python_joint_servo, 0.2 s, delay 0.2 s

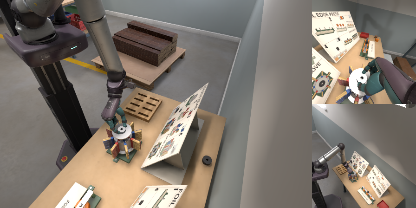R joints -13 65 9 108 78 -49 25, 514 36 1008, 42 6 -91, 14 -99 0, 16, tips 16 25 124, 16 67 125, 6 45 63, -10 42 56, -22 42 51. Torso joints 968. Base. Camera 925 -215 1625, -46 54 -71, 74 67 3
arm.servo_j([-0.230, 1.127, 0.158, 1.893, 1.356, -0.863, 0.443])
arm.gripper.move(0.016)
arm.move_thumb(0.016, 0.025, 0.124)
arm.move_index(0.016, 0.067, 0.125)
arm.move_middle(0.006, 0.045, 0.063)
arm.move_ring(-0.010, 0.042, 0.056)
arm.move_little(-0.022, 0.042, 0.051)
torso.move(0.968)
base.move(0.000, 0.000, 0.000)

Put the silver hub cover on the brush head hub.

arm.servo_j([-0.234, 1.162, 0.154, 1.872, 1.342, -0.864, 0.461])
arm.gripper.move(0.000)
arm.move_thumb(0.019, 0.046, 0.118)
arm.move_index(0.019, 0.047, 0.118)
arm.move_ring(-0.011, 0.042, 0.057)
